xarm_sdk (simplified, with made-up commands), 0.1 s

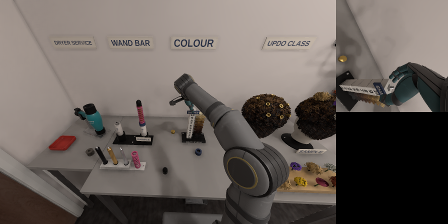R 544 49 240, 0 -41 -91, 100 0 0, 43, tips 13 12 105, 17 67 106, 3 67 105. Base. Camera 28 162 577, 82 3 -58, 3 -100 0
arm.set_servo_cartesian([544.5, 49.1, 239.6, -180.0, 23.9, 90.0])
arm.set_gripper_position(452)
arm.move_thumb(12.5, 11.6, 104.7)
arm.move_index(17.4, 67.2, 105.6)
arm.move_middle(3.1, 66.9, 105.3)
base.move(0.0, 0.0, 0.0)

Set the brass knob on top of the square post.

arm.set_servo_cartesian([547.3, 70.0, 271.3, -179.9, 23.0, 88.1])
arm.set_gripper_position(434)
arm.move_thumb(12.3, 12.7, 104.7)
arm.move_index(17.4, 66.4, 105.6)
arm.move_middle(3.1, 66.2, 105.3)
base.move(0.0, 0.1, 0.0)
